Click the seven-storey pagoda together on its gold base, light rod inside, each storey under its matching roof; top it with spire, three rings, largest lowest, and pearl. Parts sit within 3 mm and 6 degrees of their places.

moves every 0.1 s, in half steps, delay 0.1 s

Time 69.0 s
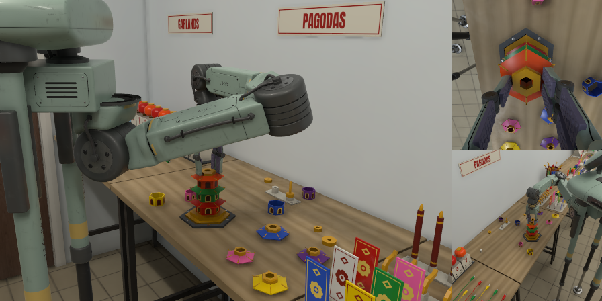C516 R485589529500600500584500555048e524532447

R500498500
R500488500
R505478502500500500508
R525476505500496500500
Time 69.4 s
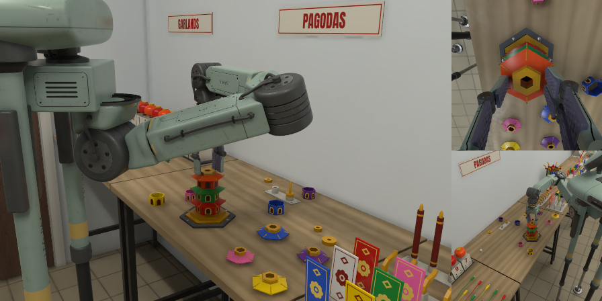C516 R485587528500600500584500555052e524531447

R552478510498490501500
R577488515498484501500e507524496
R594498518500482500500
R604502519500480500500
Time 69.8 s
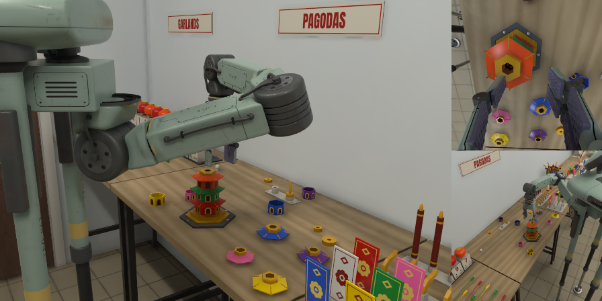C516 R496583531499600499580501560060e524533446

R606504518499478498500
R602516520499480498500
R598532520501482497500
R580558516501488497500
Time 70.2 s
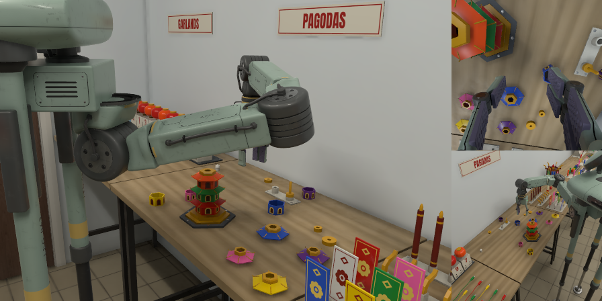C516 R518584535498600499570502572060e526538447

R556580510501494497500
R541588506
R527580504
R516560505
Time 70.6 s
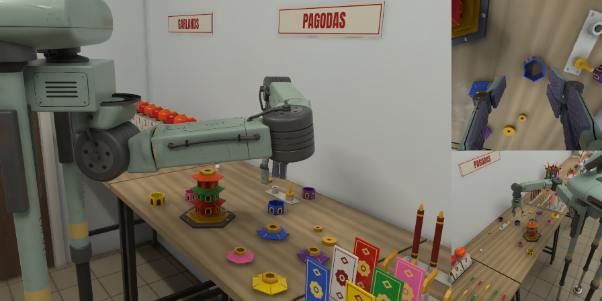C516 R532600538499600499565502576060e528547449

R509538504
R504516500
R502504499
R500500500
